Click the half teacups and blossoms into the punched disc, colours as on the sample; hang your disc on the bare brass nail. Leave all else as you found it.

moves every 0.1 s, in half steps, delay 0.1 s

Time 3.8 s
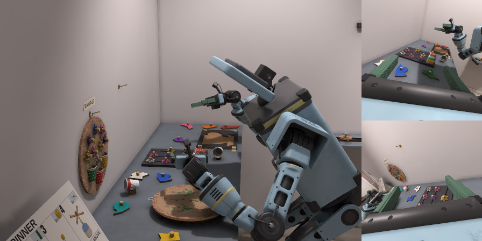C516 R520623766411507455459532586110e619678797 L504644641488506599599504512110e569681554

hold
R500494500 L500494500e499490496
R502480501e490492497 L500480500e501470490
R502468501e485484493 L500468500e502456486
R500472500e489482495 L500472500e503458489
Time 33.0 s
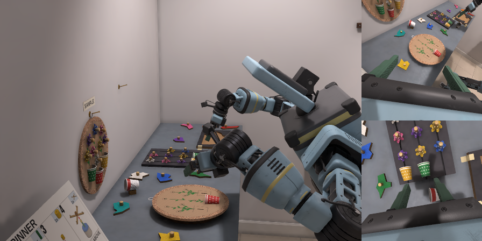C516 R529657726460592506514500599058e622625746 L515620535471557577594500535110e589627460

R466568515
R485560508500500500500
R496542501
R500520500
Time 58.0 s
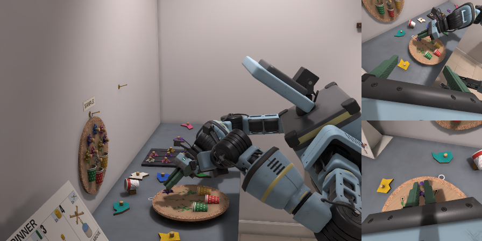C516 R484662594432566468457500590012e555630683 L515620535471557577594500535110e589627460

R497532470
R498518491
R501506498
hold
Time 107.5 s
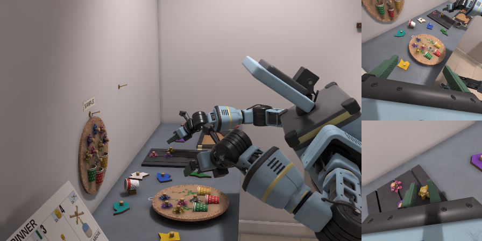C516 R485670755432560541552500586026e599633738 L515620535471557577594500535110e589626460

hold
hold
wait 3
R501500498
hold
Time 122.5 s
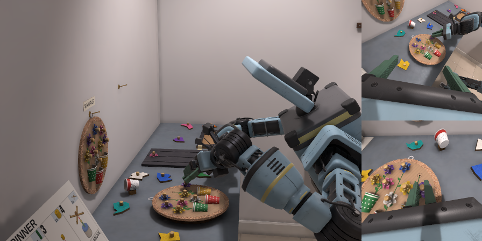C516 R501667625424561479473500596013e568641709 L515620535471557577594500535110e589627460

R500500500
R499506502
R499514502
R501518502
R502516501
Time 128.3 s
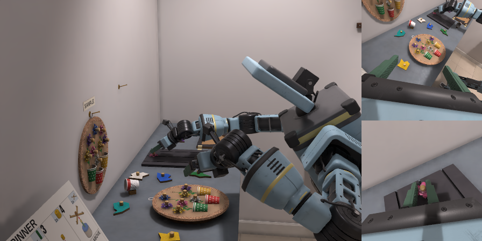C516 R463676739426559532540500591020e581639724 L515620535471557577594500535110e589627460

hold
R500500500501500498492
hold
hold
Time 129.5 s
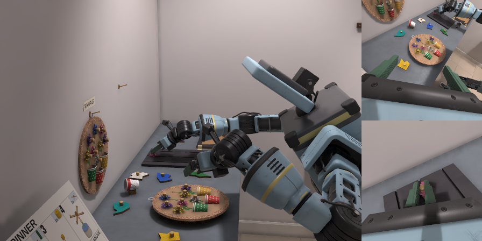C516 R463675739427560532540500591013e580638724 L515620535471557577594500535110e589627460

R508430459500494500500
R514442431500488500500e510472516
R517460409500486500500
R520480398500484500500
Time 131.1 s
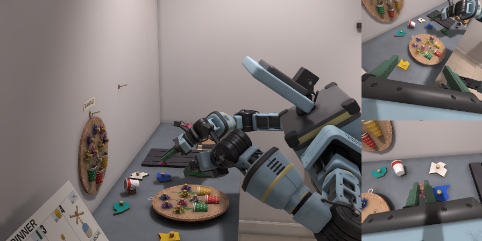C516 R479659661420560494492499600013e576635720 L515620535471557577594500535110e589627460

R523500394500482500500e468502461
R521504396500482500500
R522508394498484499500
R522518404498488499500
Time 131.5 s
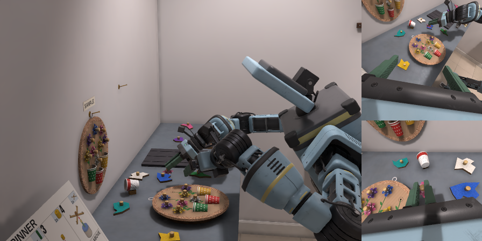C516 R484659638422560482477499597013e569636711 L515620535471557577594500535110e589627460

R518526418500492500500
R512532445e485516466
R506532473e493512481
R502520492
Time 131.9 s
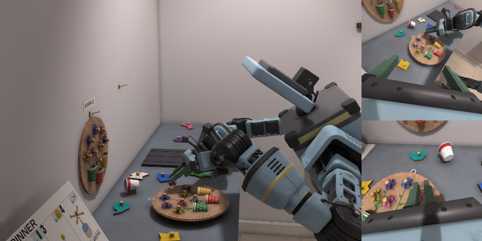C516 R488665620423560477471500596013e564640701 L515620535471557577594500535110e589627460

hold
R500500500
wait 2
R499508502
R498516501
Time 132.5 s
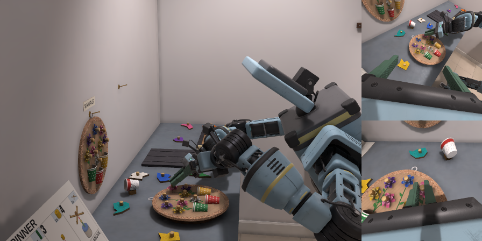C516 R488667619423560477471500596013e564641701 L515620535471557577594500535110e589627460

R498516501
R500514500
R500512500
R500512500
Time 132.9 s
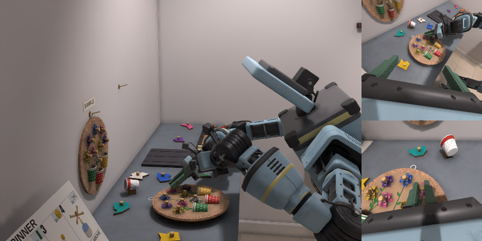C516 R488670619423560477471500596013e564643701 L515620535471557577594500535110e589627460

R500514500
hold
R500514500
hold
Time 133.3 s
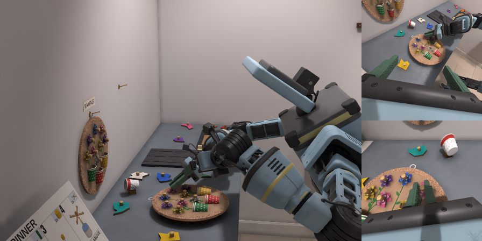C516 R488671619422559477471499596013e564644701 L516620535471557577594500535110e589627460

hold
R500516500
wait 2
R500510500
R500506500
R500504500
R500504500501500498511
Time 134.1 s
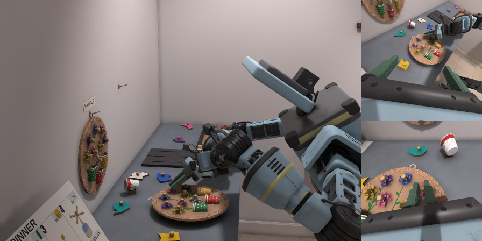C516 R488671619422559477471499596013e564644701 L516620535471557577594500535110e589627460

hold
R500504500
hold
R500502500501500498497
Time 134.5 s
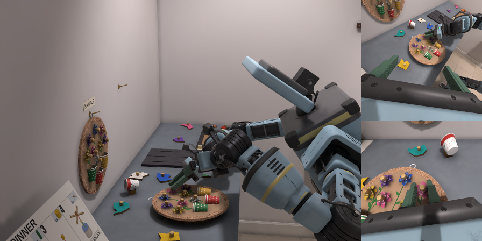C516 R488671619423559477471500596025e564644701 L515620535471557577594500535110e589627460

hold
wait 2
R500500500
R500486500
R501466502
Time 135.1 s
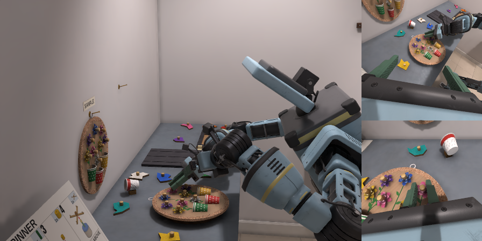C516 R488671619423560477471500596022e564644701 L515620535471557577594500535110e589627460

R510448509493500494503
R520442518486500485500
R529454528479500479500e516472538
R532470533475502478515
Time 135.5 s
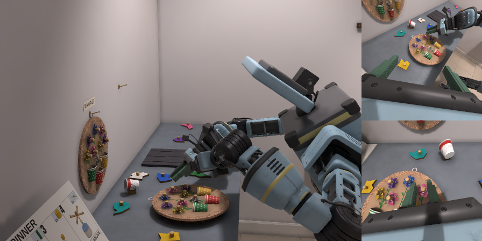C516 R490661621426563474472506596025e565639704 L515620535471557577594500535110e589627460

R534482531476502476500
R535488529476502474500
R535488529476500476500
R533490529474500475500
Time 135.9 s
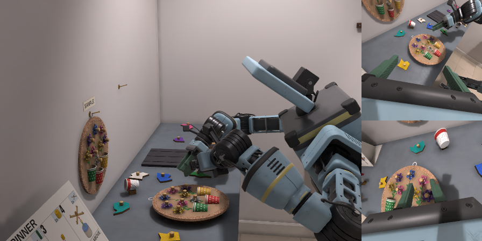C516 R498656628438569463476528593040e570637713 L515620535471557577594500535110e589627460

R531492528474502475500
R532492526476502476500
R532490526476502476500
R531490528476500476500
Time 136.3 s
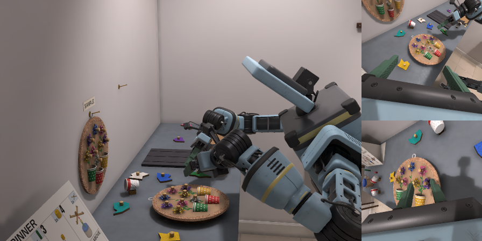C516 R505654634450571450484549586040e577638720 L515620535471557577594500535110e589627460

R533490529474500475500
R533494529475502474500
R534506525476502474500e538508528
R532520520476502476500
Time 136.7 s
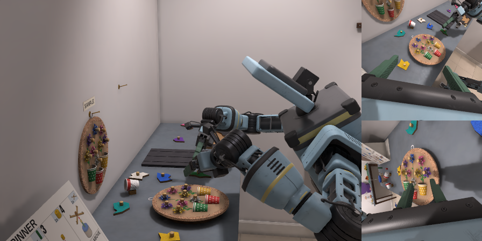C516 R513652640463568437496566575040e584640727 L515620535471557577594500535110e589627460

R522536509474500475500
R511550497476500476500
R504562487481500480500
R499564481486502485500
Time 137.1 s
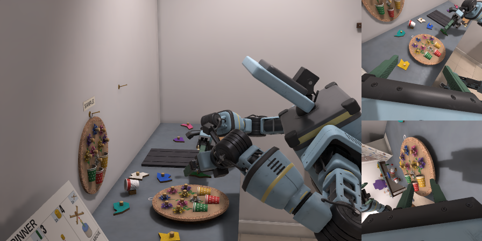C516 R518659643474561425510579561040e590646729 L515620535471557577594500535110e589627460

R498556485492502491500
R499540489497500497500
R499520496
hold
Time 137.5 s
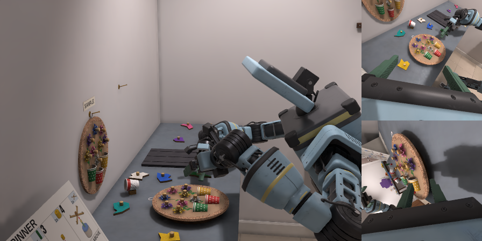C516 R517671639478557421516582555040e591652727 L515620535471557577594500535110e589627460

hold
R497514482
R493526467
R492528458
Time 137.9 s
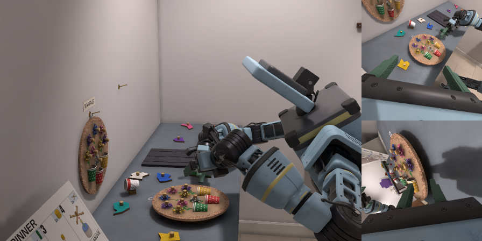C516 R517673638478557421516582555040e591653726 L516620535471557577594500535110e589627460

R489522461
R491514468499500502500
R493508475
R496504484
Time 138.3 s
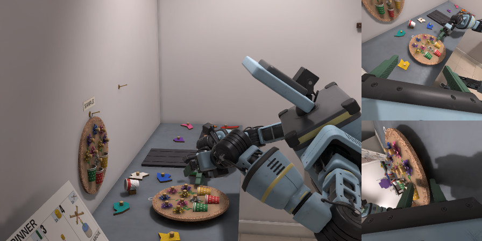C516 R515678630478557421515582555040e587657721 L515620535471557577594500535110e589627460

R497498491
R499490498496500501500
R500484500489500503492
R500478500481500507500
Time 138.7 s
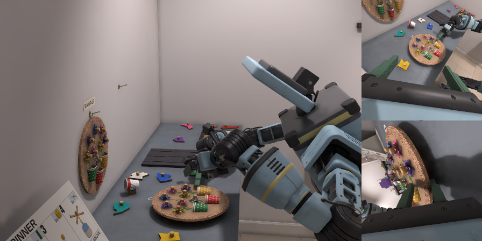C516 R514677627478556420515583554040e585657720 L515620535471557577594500535110e589627460

R500470500475500507484
R501466498472500508500
R499464498470500508493
R499468498470500508500
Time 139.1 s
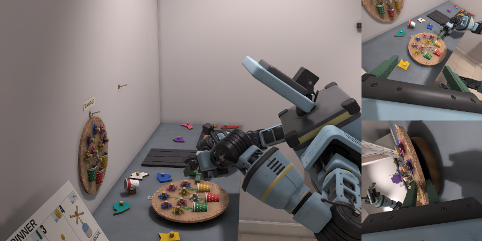C516 R514671627475540412511591539023e590661720 L515620535471557577594500535110e589627460

R499474498475500507500
R499486498486500504500
hold
hold
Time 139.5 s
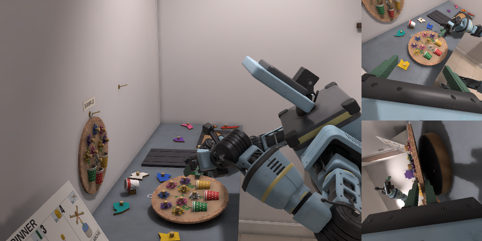C516 R514666627474524406506597523016e593667719 L515620535471557577594500535110e589627460

R500500500500500500484
hold
hold
hold
